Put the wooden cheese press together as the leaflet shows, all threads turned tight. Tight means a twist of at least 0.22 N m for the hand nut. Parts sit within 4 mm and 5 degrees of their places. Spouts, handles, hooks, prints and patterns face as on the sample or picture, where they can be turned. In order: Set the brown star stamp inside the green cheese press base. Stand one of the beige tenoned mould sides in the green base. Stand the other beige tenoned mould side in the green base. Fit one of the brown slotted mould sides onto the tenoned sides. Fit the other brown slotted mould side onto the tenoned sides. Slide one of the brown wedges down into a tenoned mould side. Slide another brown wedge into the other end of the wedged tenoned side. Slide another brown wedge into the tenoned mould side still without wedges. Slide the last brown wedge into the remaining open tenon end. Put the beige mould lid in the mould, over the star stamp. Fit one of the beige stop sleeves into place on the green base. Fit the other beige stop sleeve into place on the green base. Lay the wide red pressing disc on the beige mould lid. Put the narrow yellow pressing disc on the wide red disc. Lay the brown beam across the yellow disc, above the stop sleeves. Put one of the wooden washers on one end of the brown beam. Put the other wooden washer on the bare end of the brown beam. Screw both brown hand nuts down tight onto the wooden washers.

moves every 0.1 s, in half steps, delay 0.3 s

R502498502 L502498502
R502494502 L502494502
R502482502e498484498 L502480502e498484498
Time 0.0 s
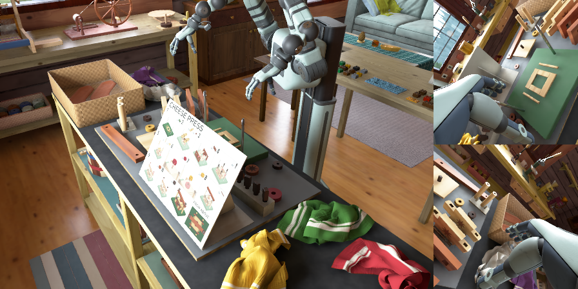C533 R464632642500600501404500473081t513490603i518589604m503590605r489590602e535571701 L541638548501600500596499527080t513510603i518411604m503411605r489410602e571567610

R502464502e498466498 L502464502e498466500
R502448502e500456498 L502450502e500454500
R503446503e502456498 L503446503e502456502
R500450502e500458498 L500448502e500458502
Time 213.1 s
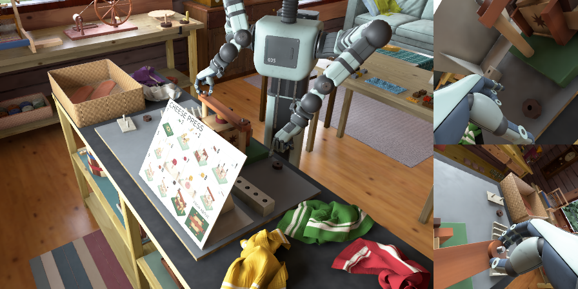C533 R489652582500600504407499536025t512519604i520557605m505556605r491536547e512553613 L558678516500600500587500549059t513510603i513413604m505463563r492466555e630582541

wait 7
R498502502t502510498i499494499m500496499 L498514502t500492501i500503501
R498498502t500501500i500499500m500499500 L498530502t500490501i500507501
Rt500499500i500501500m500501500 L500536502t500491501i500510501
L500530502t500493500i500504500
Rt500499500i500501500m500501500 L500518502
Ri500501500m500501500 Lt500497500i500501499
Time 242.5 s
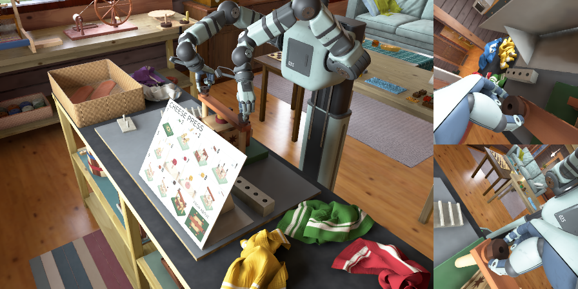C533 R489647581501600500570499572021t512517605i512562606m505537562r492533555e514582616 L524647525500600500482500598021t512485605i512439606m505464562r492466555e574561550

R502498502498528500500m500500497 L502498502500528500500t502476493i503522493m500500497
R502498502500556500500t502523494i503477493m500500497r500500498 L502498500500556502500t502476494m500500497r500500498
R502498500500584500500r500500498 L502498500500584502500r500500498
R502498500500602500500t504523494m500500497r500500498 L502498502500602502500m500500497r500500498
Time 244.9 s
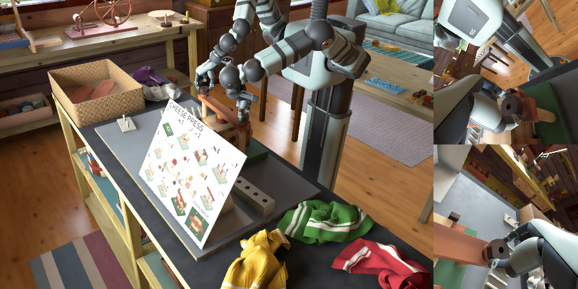C533 R489647582500600501400500501020t512517604i513561605m505538553r491536547e536552630 L524647525499600501445500416019t511482604i512438605m505463553r491464547e578576520

R504500499498570500500 L502496502497570497500
R504500499498528500500 L504496501498526498500
hold
hold
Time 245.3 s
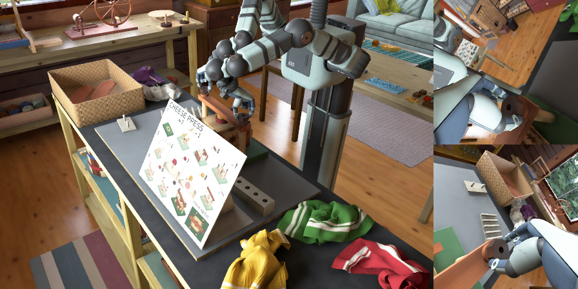C533 R489647582500600501429499571019t512517604i513561605m505538552r491536547e539561611 L524647525500600500402500478019t511483604i512439605m505463553r491464547e567578534

Rt504518496i502483496 Lt502483496i503517495
Rt501506499i500494499 Lt501494499i501506499
Rt500499500i501500500 Lt500501500i500499500
Ri500500499
Rt500499500i501500500 Li500499500
R500498502500492500500t500499500 L502498502500492500500t500499500i500499500
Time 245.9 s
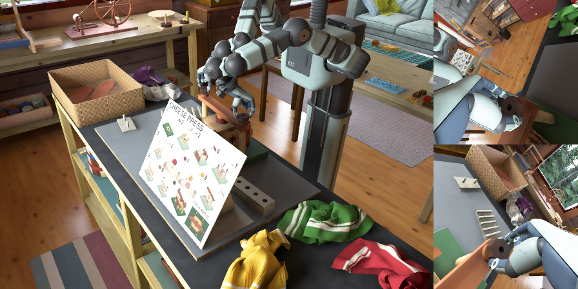C533 R489647582500600500433500574020t512517604i513562605m505538552r491536547e539563608 L524647525500600500401500483021t511485604i512440605m505463553r491464547e565578537

R500498502500456500500t500497500i500502500 L503500503500456500500t500502500i500497500
R500498502500418500500t500493500i499506500m500499503r500499502 L503502503500416502500t501506500i500493500m500501503r500501502
R502496502500396500500t500493500i499507500m500500505r500499504 L503500503500396502500i500493500m500500505r500501504
R502496502500390500500t501495500i500504500m500500506r500499504e478460587 L501498504500392500500m500500505r500500505
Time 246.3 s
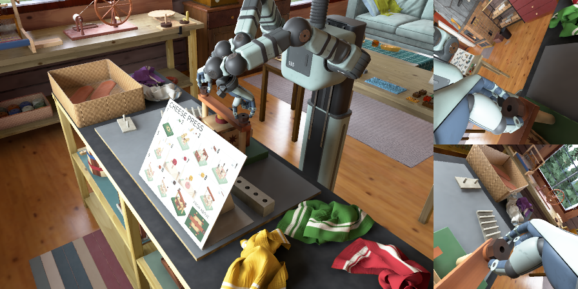C533 R489647581500600500432500573023t512516604i513564605m505538552r491536547e539563609 L524647525500600499402500481023t511486604i512438605m505463553r491464547e566578536

R500498502500390500500i500501500m500500505r500499505 L499500504502390500500t501501500m500500505r501501505
R498500502500392500500m500500505r500499504 L498500502502392500500m500500504r501501504
R498500502498392500500t500501500m500499504r500499504 L498500502500392502500m500500504r500501504
R498498502498390500500t500501500 L498498502500392502500
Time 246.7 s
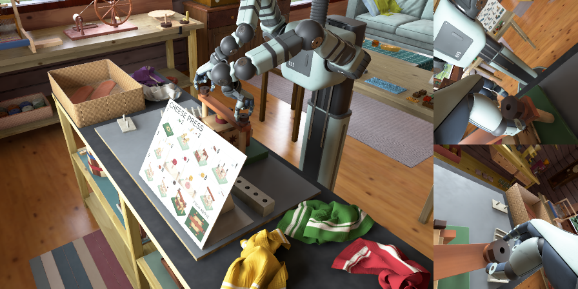C533 R489647581500600501400500504032t512509604i513570605m505537558r492535551e536552629 L524647525500600499443500418032t511491604i512431605m505463558r491465551e577576521

R500496502500390502500m500500501 L500498502502392500500e585480459
R500498502500390502500 L500498502502392500500
R500500502500390500500 L500498502500392500500
R500500500500388500500 L498498500500392500500
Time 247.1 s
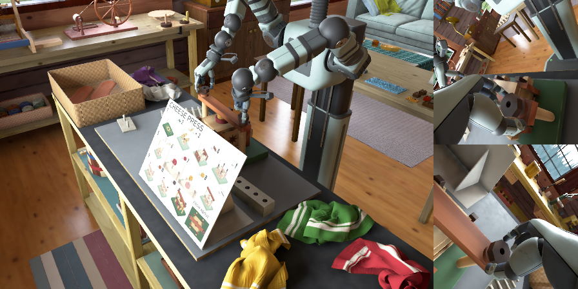C533 R489647581500600500426500433031t513509604i513570605m505536562r492534555e525554651 L524647525500600500518500402032t512491604i512430605m505463562r491466555e594571512

R500498500498390500500 L498498500500392500500
R502498502498390500500 L500498500502392500500
R502500502500390502500 L502498502502392500500e506472527
R502500502500390502500 L502498502500392500500
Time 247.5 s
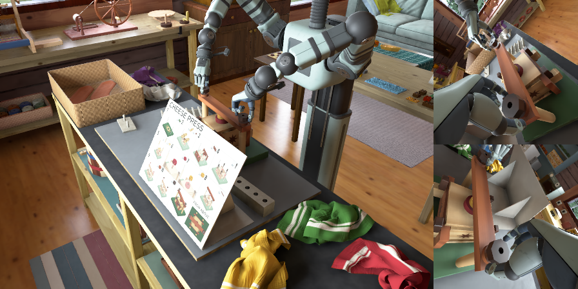C533 R489647581500600500495500400032t513509604i513570605m505537562r492534555e516562659 L524647525501600500582499442032t512491604i512430605m505463562r491466555e608566509

R504500501500390500500 L500498500500392500500
R505498503500390500500 L500498502500392500500
R503500503502390500500 L500498502500390500500
R503500503502392500500 L502498502500390498500
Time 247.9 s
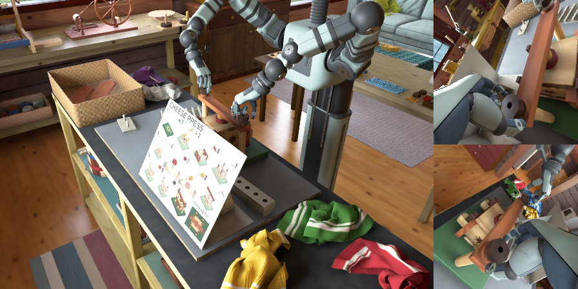C533 R489647581499600500560500420032t513509604i513570605m505537562r492534555e511568651 L524647525501600501600499507032t512491604i512430605m505463562r491466555e608561515

R505500503502392500500 L502498500500390498500
R505498503500392500500 L502498500500390500500
R504498501500390500500e524526423 L502498500500390500500
R504498501500398502500 L504498501500396500500
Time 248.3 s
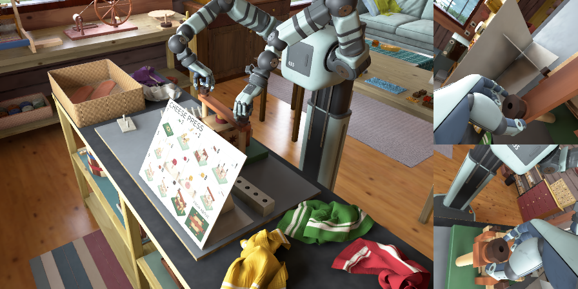C533 R489647581500600499600500497032t513509604i513570605m505537562r492534555e508578630 L524647525501600500559499581032t512491604i512430605m505463562r491466555e588554539

R506498501502436502500 L504500501500434500500
hold
R502498502500496500500 L504498501
R503498503
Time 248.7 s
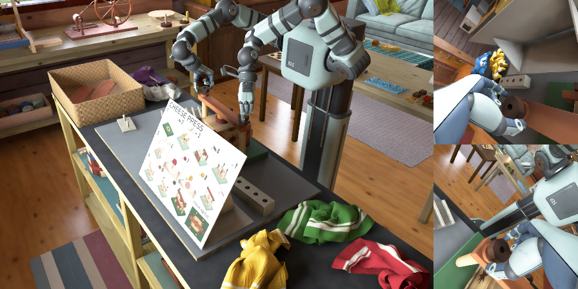C533 R489647581500600500576500565032t513509604i513570605m505537562r492534555e514581617 L524647525500600500488500599032t512491604i512430605m505463562r491466555e575561550

hold
L502500500500500500500
Rt500502500i500499500 Lt501498500i501502500
R502498500500502500500t500505500i500495500 L502498500t500495500i500505500
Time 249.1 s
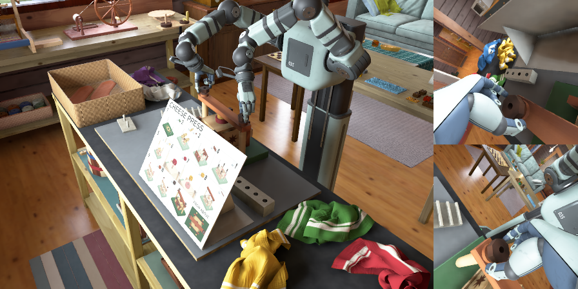C533 R489647581500600500572500569032t513509604i513570605m505537562r492534555e514581617 L524647525500600500484500599032t512491604i512430605m505463562r491466555e575561550

Rt500509500i500492500 L502498500t500491500i500509500
R502500502500502500500t500511500i500489500 L500498500t500489500i500511500
R502500502500502500500t500511500i500489500 Lt500489500i500511500
Rt500501500i501496500 L502498500500502500500t501499500i501502500
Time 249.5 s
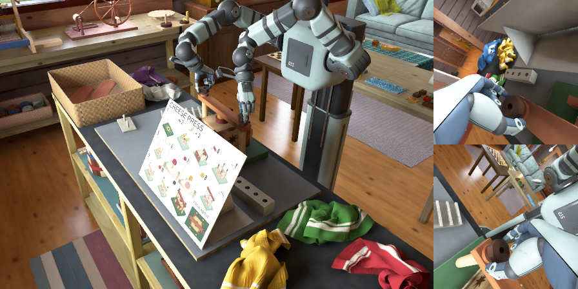C533 R489647581500600500573500569029t513511604i513568605m505537562r492534555e514581617 L524647525500600500484500599029t512490604i513432605m505463562r491466555e574561550

Rt501509498i502488497m500500498r500500499 Lt502491498i502509498m500500498r500500498
Rt502518495i503480494m500500497r500500497 Lt502482495i503518494m500500497
R502500502500504500500t502521494i503477493 L502500500500504502500t502478494i503520494r500500498
R502500502500528500500t502523493i503476492m500500497 L500500500500526502500t502475493i503522493m500500497r500500498
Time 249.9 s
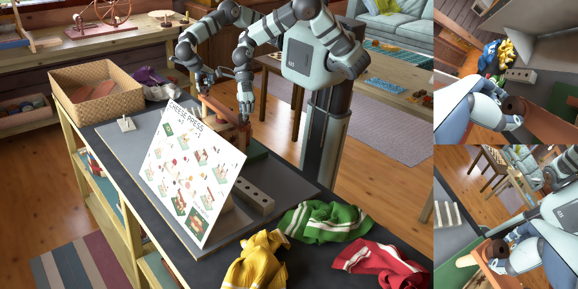C533 R489647581501600500574500568020t513517605i512563606m505537562r492534555e514581617 L524647525500600500484500599021t512485605i512439606m505463562r491466555e574561550

R502498502500556500500m500500497r500500498 L500498500500554500500m500500497r500500498e532480468
R502498500500584500500r500500498 L500498500498584500500r500500498
R502498500500602500500i502477493m500500497r500500498 L500500500498604502500m500500497r500500498
R502498500500612500500 L500500502500612502500
